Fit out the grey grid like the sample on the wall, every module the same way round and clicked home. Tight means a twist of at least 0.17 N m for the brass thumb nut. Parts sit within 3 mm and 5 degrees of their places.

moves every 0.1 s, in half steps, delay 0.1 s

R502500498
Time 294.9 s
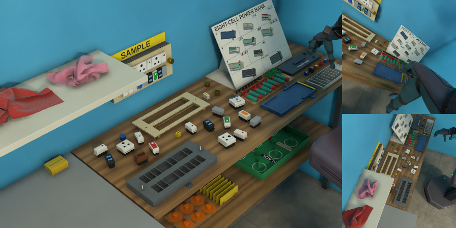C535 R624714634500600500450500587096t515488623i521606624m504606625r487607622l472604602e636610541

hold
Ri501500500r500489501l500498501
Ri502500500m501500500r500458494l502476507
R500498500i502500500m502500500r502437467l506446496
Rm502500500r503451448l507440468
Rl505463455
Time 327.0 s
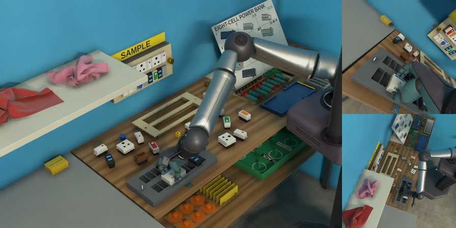C535 R483774552500600501433500574043t514518624i523576625m507576625r490543556l478541551e546679598

R498446508502504502500t500499500i500501500m500501500
R482446541510520507500t500493500i500506500m500506500r500499502l500499502
R464460580519536515500i501504500m500504500r500500504l500499504
R448482613525544517500t501496500r500499504l500499503
R439494627525540517500i500501500r500500504l501499505
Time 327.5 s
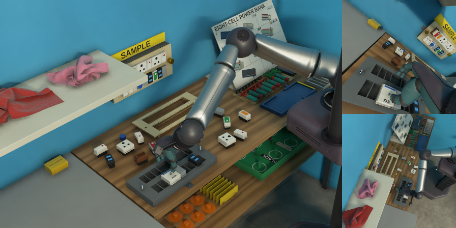C535 R479766561496600508444491582056t514511624i523582625m507582625r490543559l478540554e547675598

R437502636519532513500i500501500
R437506638515522509500r500500502l501499504
R437506640510514505500r500500502l500500502
R437506636506510504500
R441504625r500499501
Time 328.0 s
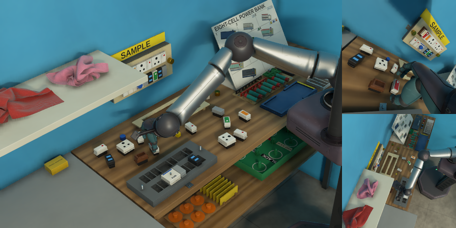C535 R464767592492597522463477590057t515511624i524583625m507582625r490542564l479539559e546680600

R448502611502502502500r500499501
R461502586
R473500564r500499501
R486500535
R495498516r500499501
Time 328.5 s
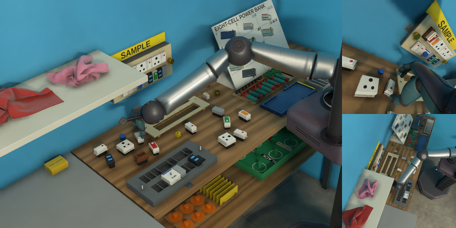C535 R454768612492597523464476590057t515511624i524583625m507582625r490541565l478539559e546686604

hold
hold
hold
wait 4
R502504500488500495500
R500512502475500491500
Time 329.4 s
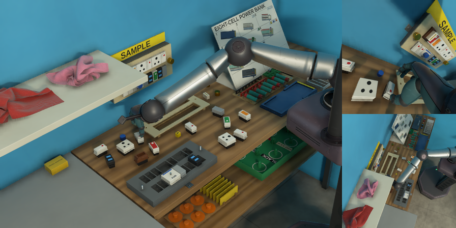C535 R453768614491597523464476590057t515511624i524583625m507582625r490540566l478539559e546687604

R498518506465500488500
R498518506465500488500
R500514502475500491500
R502512500
R502514498496498498500
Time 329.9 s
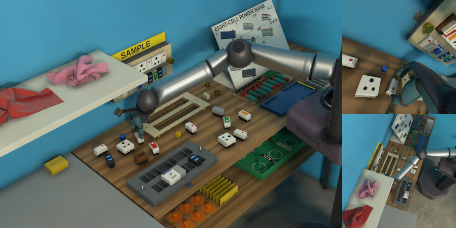C535 R453772614500600501463499593057t515511624i524583625m507582625r490540566l478539559e547690608

R502518500
R502520500
R504520500t500501500
R504514500t500506500i500497500m500498500r500500499
R504508500t500505500i500495500m500495500r500501500
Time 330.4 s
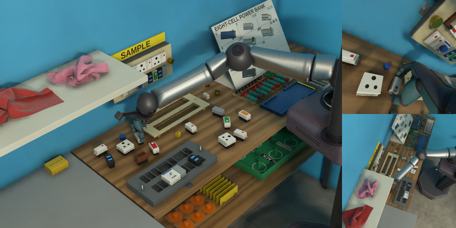C535 R453776614500600500463500593057t515511624i524583625m507582625r490540566l478539559e547693608

R502502500t500511500i500488500m500488500r500500501
R502502498t500502500i500499500m500499500r500500501
Rt500508499i500497499m500498499r500500498l501500499
Rt501513498i499496499m499496499r500500497l501500497
Rt501513498i499494500m499494499r500500497
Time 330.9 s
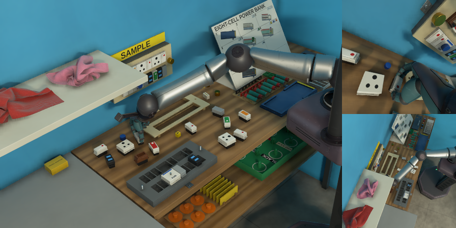C535 R452778614500600500463500593042t515519624i524576625m507577625r490540565l479539559e547694607

Rt501513498i499492500m500493499r500500497l500500497
Rt501513498i500492499m500492499r500500497
R504494500t501514497m500492498r500500497l500500498
R504470500504500502500r500500497l501501498
R504442498510498505500
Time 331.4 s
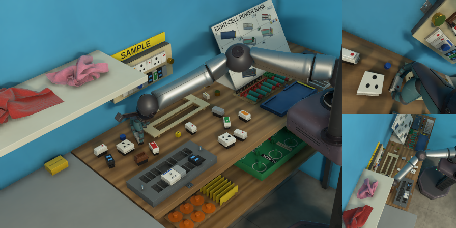C535 R453777614500600500463500593041t515520624i524575625m506575625r490540560l479540555e547694607

R510420491525478513500m500493498r500501497l500501498e519432527
R521418483535454520500
R531440478531424520500
R539464476519404515500r500501499l500501499
R545488474506390506500
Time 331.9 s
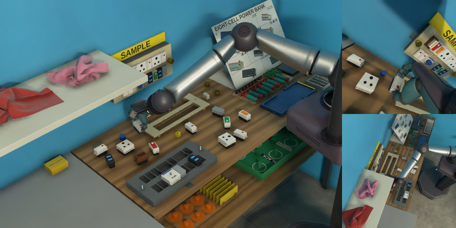C535 R454763612487598516443479580040t515520624i524575625m507575625r490541557l479541552e552678615

R547496473502386502500e585452592
R547498471498386498500r499501499l500500499e578468580
R547498473498388496500e561464549
R541498476498404496500e533456510
R537496482500420496500
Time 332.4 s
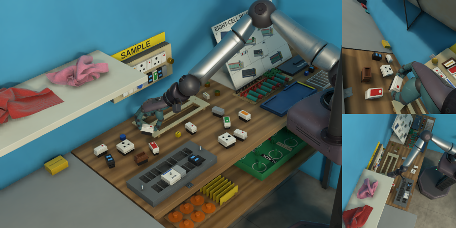C535 R463762606477597503403477510040t515520624i524575625m507575625r490542556l478542551e569666632

R545496480502422492500
R559494475505412486500
R578494470511400479500
R588494469515394475500
R584496469517390479500e472496455
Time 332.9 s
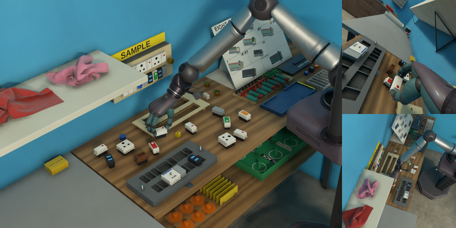C535 R475762601487599493417485447040t515520624i524575625m507575625r490542556l478542551e568655623

R572498470515388487500e466516466
R559498471512386493500
R548498469506386498500
R541498472504386498500
R537500472500386500500
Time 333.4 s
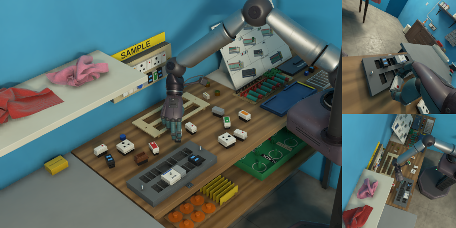C535 R491761595499600500485499401040t515520624i524575625m507575625r490542556l478542551e562657616

R531500474500394500500
R527500477500408500500
R521504481500426500500
R517508483500446500500
R509508489500468500500e485514477
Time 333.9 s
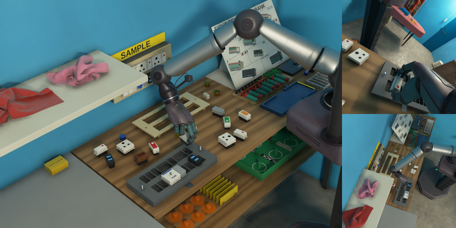C535 R498762589500600500561500421040t515520624i524575625m507575625r490542556l478542551e554665609

Re489508485
hold
hold
hold
R502510500498500500500t501517497i499491499m499492498r500501500
R502522500t502525494i499488498m499488497
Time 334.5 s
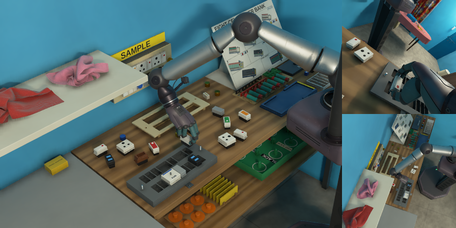C535 R499763589500600500568500427040t515520624i524575625m507575625r490542556l478542551e552666606

R502530500t502526493i499487497
R502528500t502526493i499486497m500487496
R504526498
R504522498
R502522500
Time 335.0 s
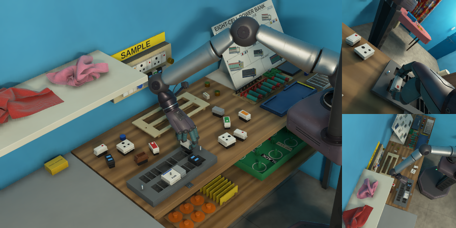C535 R498769589500600499568499427040t515520624i524574625m507575625r490543556l478542551e551670607

R502520500
R502520500
R502520500
R504528500
R504534500
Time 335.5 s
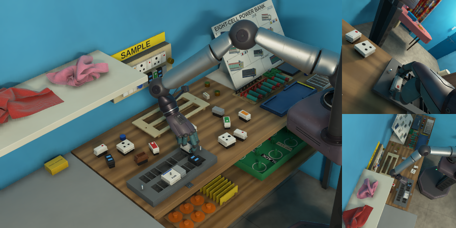C535 R498772589500600499568499427039t515520624i524574625m507575625r490543556l478542551e550673607

R504534500
R504540500500500500500
hold
hold
R502522500
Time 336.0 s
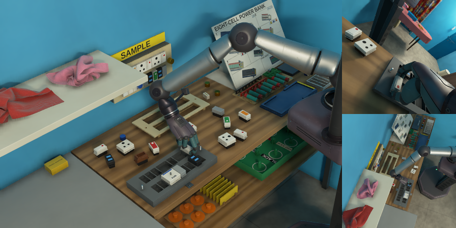C535 R498775588500600498568499427039t515520624i524574625m507574624r490543556l478542551e549676607

R502510500
R502500500
R502492500
R504490500
hold
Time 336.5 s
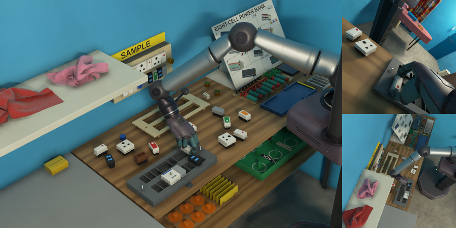C535 R498775589500600499568499427040t515520624i524574625m507575625r490543556l478542551e550675607

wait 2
R502496498t501514498i499493499m499493499
R502498498t500501500i500501500m501500500
Rt500498500i500502500m500502500
R502492498t500496500i500504500m500504500
R502472500
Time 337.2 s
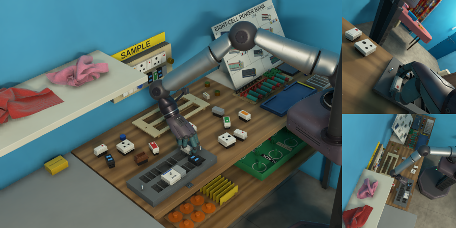C535 R498774589500600499568499427043t515518625i524576625m508576625r490543556l478542551e550674607

R508448504500502500500t500499500i500501500m500501500
R534444530500516500500t500494500i500505500m500505500r500498503l500499503
R561452561500530500500m499504500r500497504e555424547
R587470591500544500500t500496500r500498507l501498506
R600484603500550500500l501499504
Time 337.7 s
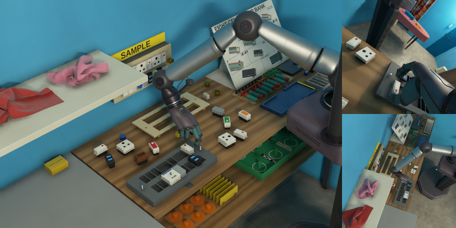C535 R503766593500600499562499422055t515512625i524582625m507582625r490541559l478541553e555665611

R604494607500554500500r500500504l500500503
R606496606500554500500l500500502
R606496606500554500500r500500502l501499502e587454555
R604496605500552498500l501500501
R593502593500546498500l501500501
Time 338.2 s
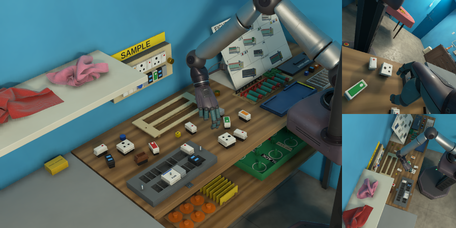C535 R525764617499600499527499404057t515511624i524583625m506582625r490540565l478539558e575651627

R578512580502540498500l500500501
R551528551502526500500
R525538527
R508530506
R502516500500500500500
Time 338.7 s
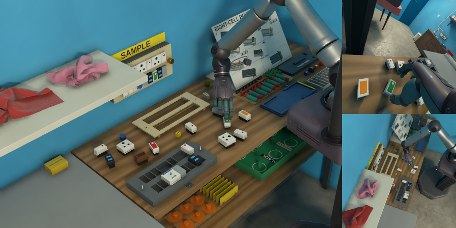C535 R539767632500600500501500400057t515511624i524583625m506582625r490540566l479539559e586649635

hold
hold
hold
R502504498
R502512498
R502522498
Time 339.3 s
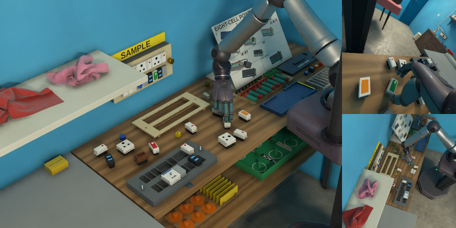C535 R539770632500600500500500400057t515511624i524583625m506582625r490540566l479539560e585650636

R502528498
R502528498
R502522500t500501500i499499500
R502516500t501506500i499497500m500497500r500500499l500500499
R502510500t500505500i500495500m500495500r500500501l501500500
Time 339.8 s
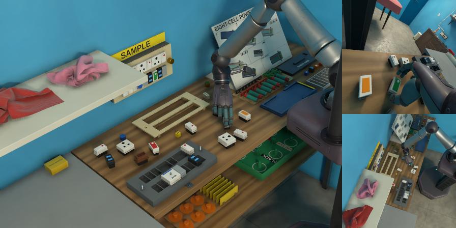C535 R539775632500600500500500400057t515511624i524583625m506582625r490540566l479539560e584654638

Rt500511500i500488500m500488500
R504502500t500504500i500498500m500498500r501500500
Rt500502500i500496500m500497500r500500499
Rt500503499
R502500498t501509498i500494499m500494498r500500498l500500498
Rt501515498i499493499m500492498r500500497
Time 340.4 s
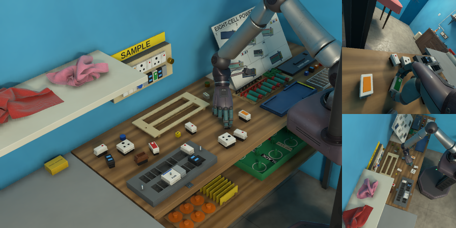C535 R539777632500600500500500400042t515518624i524574626m506575625r490540565l479539559e584655638

Rt501514498r500500497l500500497
R502494500t501515498i499493499r500500497
R502474500r500500497l501501498
R500446496500502500500r500500497l501501498
R489422477500518500500e518440467
R475416451500538500500m499492498r500501497l500500498
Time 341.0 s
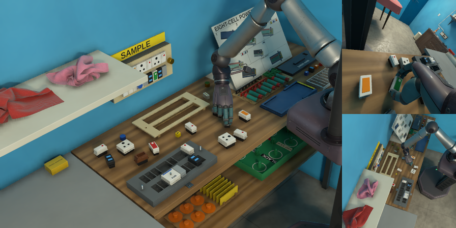C535 R539775632500600500500500400041t515519624i523574625m507574625r490540561l479540555e585653637

R453438416500566500500
R436466393500588500500r500501498l500500498
R430486382500602500500
R430494386500606502500m500493498r499501498l500501499e504466466
R434496393500606502500e503480482
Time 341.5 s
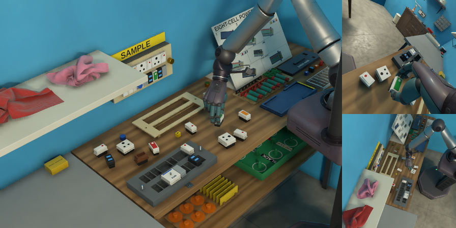C535 R528762614500600500452500412040t515519625i523574625m506574625r491541557l479540552e588639627

R441500405500602502500e509508518
R451502416500594500500r500502499l500501499e518552567
R460502426500588498500e511586592
R456496428500590500500e480602577
R452492422500596502500e435592530
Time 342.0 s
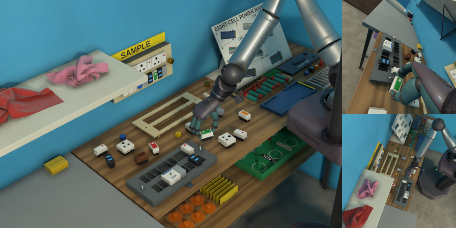C535 R515763593501600500405501469040t515519625i523574625m506574625r490543556l478542551e590643632

R449492417500602504500e394572474
R451496414502606504500e374554433
R456498422502598502500e377544408
R464500430502588500500e393542406
R473504445502570500500
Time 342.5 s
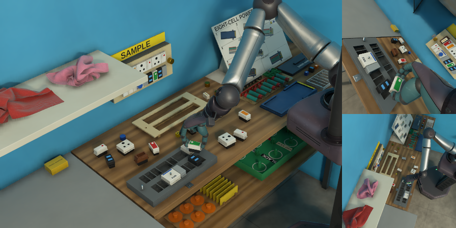C535 R504762576500600499410501543040t515519625i523574625m506574625r490543556l478542551e570658628

R482508459502552500500
R491508476502530500500
hold
hold
hold
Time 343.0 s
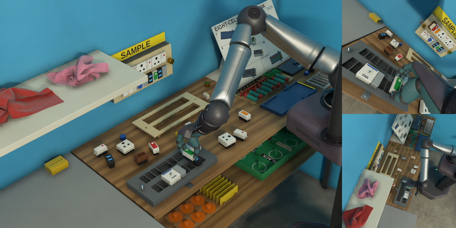C535 R500763568501600500432500573040t515519625i523574625m506574625r490543556l478542551e558664615

Rt500514497
hold
hold
R500498500
hold
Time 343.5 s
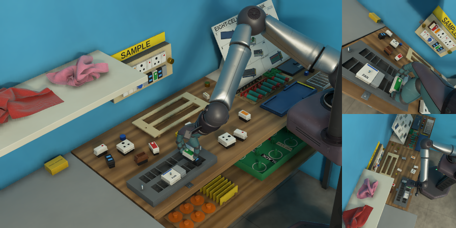C535 R500763568501600500431500573040t515519624i523574625m506574625r490543556l478542551e557664615

hold
hold
R502510500500500502500
R502520500500502504500t501522495i499489498m500489497
R502526500t501525493i499487497m500488496
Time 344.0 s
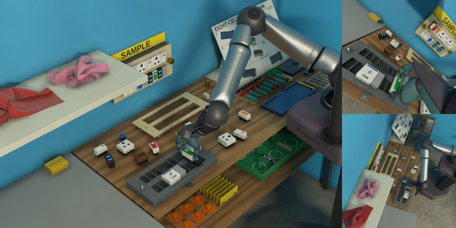C535 R500764568500600500432500573040t515519624i523574625m506574625r490543556l478542551e557665615

R502526500t502527493i499486497m500486496
R504526500
R504524500
R502522500
R502520500
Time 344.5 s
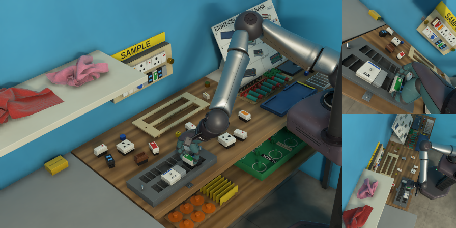C535 R500770568499600500432499573039t514519624i524573625m507574625r490543556l478542551e555668614

R502520498
R502520500
R502528500
R502532500
R502536500
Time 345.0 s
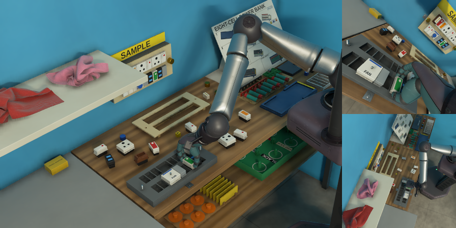C535 R500773568498600500432499573039t513518624i524572625m506573625r490543556l478542551e554671613

R504540498
R504538498
R504530498
R504520498
R504510498
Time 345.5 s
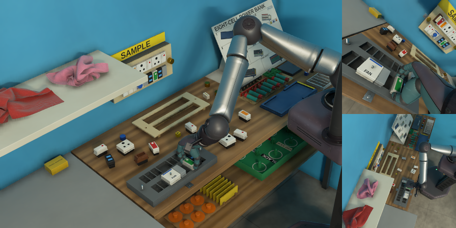C535 R499775568498600501432498574039t513518624i523571625m506572624r490543556l478542551e553672613

R504498498e502502506
R504490498
R504490498
hold
hold
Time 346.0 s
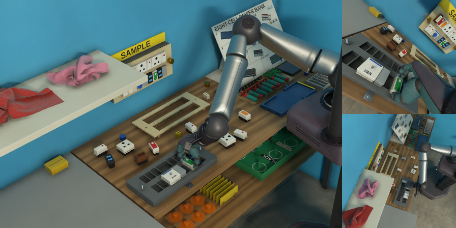C535 R500774568499600500432499574040t513518624i524572625m507573625r490543556l478542551e554672614

R502496500t503521496i499490498m499490497
R502498500t501507499i500496499m500496499
Rt500499500i500501500m500501500
R502492500t500497500i500503500m500503500
R502470500t500496500i500505500m500505500
R506448508t500499500i500501500m500501500
R522444543t500494500i500507500m500506500r500499502l500499501
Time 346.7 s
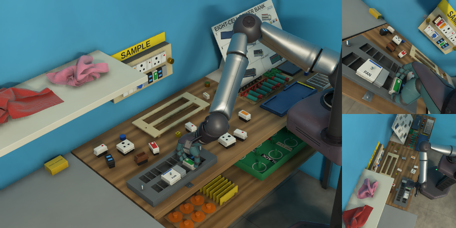C535 R500772568499600500432499573048t513514624i524577625m506577625r490543556l478542551e554670614

R539456584500498502500t501496500r500498504l500498504
R552474619m500505500r500496505l501497504e581456584
R559486635500496500500t501500500r500498506l501499505e593462587
R560494641t501500500r500500504e599466583
R558498641500496498500r500501503l500500503e604466575
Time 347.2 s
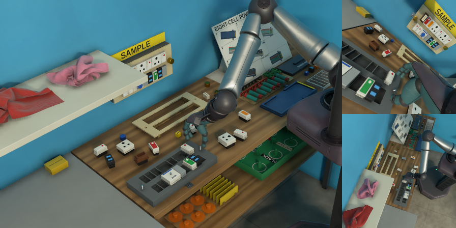C535 R508764590498600500431499572057t514510624i524583625m506583625r490540562l479539556e568660627

R556498641500496498500r500500502e608468566
R554496643500494500500r500500502l500500502e611470558
R554496643500492500500r500500502e613472550
R556496643500490500500e612474540
R558496641500490500500e610478530
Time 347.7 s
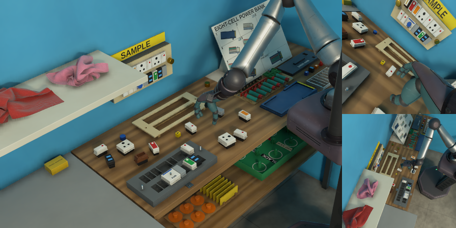C535 R519764619499600500428499570057t515510624i524583625m506583625r490540565l478539559e592653642

R559498637500488500500e603480522
R557504623500488500500e587488517
R550512605502490500500e567500514
R534526570502494500500e539520520
R518536535500496500500e517536525
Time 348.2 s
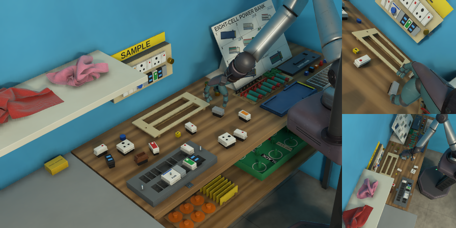C535 R530765648500600500422500563057t515510624i524583625m506583625r490541566l478539559e613649647

R507530512e503532520
hold
hold
hold
R500506500
R498514500
